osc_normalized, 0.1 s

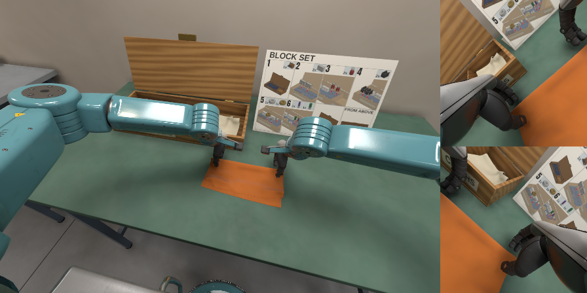R 504 -100 29, -18 1 -98, 98 0 -18, 34, tips 15 22 124, 21 71 125, 4 72 125. L 504 99 27, -18 0 -98, -98 1 18, 35, tips 15 -22 124, 21 -72 125, 5 -72 126. Base. Head 12 48. Camera 149 17 492, 66 14 -74, 21 -98 0

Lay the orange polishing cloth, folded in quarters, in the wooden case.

[0.004, -0.002, 0.033, 0.000, 0.000, 0.000, 0.28, 0.000, 0.000, 0.000, 0.000, 0.000, 0.000, 0.000, 0.000, 0.000, 0.000, 0.000, 0.033, 0.000, 0.000, 0.000, 0.29, 0.000, 0.000, 0.000, 0.000, 0.000, 0.000, 0.000, 0.000, 0.000, 0.000, 0.000, 0.000, 0.000, 0.000]
